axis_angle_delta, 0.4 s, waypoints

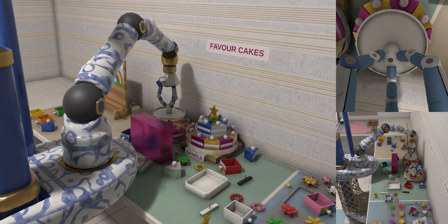R 607 207 933, -2 -3 -100, 27 96 -3, 21, tips 0 -21 146, 15 8 145, -15 7 145. Base. Camera -321 -692 1391, 67 65 -36, 70 -71 2

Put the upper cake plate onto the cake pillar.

position: -0.1 0.0 -3.1; gripper: 0.6; thumb: 0.0 1.5 -0.7; index: -0.8 -1.0 -0.5; middle: 0.6 -1.1 -0.5
base: 0.0 0.0 0.0
